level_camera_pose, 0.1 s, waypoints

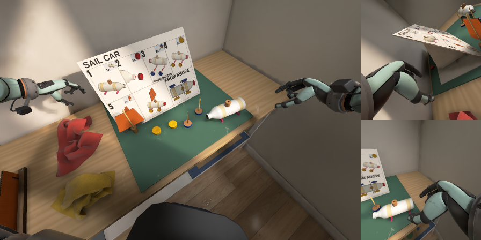R 281 307 282, -60 77 23, 36 0 93, 32, tips 13 9 104, 13 70 105, 5 37 62. L -424 368 373, 14 97 22, -59 26 -76, 33, tips 13 -8 104, 13 -71 105, 5 -37 63. Base. Head 11 42. Camera 514, -4 82 57, 100 5 0
R570577321440577523536500593032t500500500i500500500m500500500 L394592343514597522441526424033t500500500i500500500m500500500 B500500500 E500500

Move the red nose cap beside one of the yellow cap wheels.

R570577321440576523536500593032t500501500 L394596347509596527429526434033m500501500 E497500
